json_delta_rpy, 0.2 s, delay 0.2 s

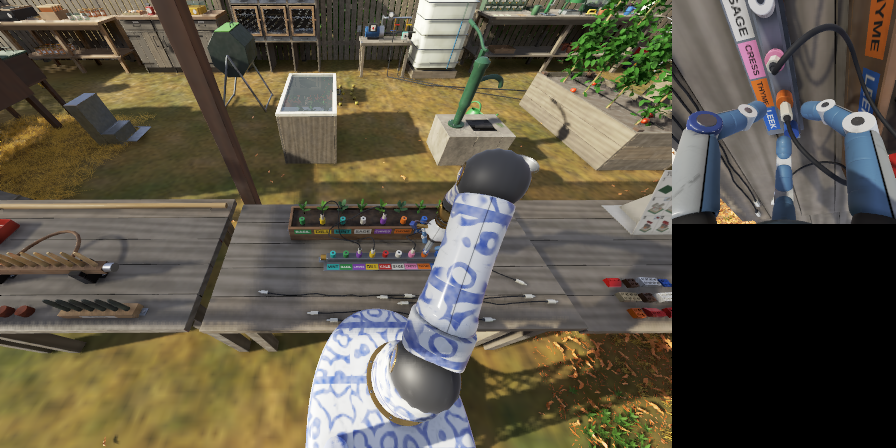R 487 -212 100, 1 -1 -100, 75 -66 1, 41, tips 0 -29 147, 24 14 146, -25 14 146. Base. Head 0 51. Camera 16 150 826, 63 0 -78, 0 -100 0

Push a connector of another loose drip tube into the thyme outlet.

{"arm": {"position": {"x": 0.1, "y": 0.0, "z": -0.6}, "grip": 0.19, "thumb": {"thumb_x": 0.0, "thumb_y": 3.1, "thumb_z": 0.0}, "index": {"index_x": -2.0, "index_y": -0.9, "index_z": 0.0}, "middle": {"middle_x": 2.0, "middle_y": -1.1, "middle_z": 0.0}}}
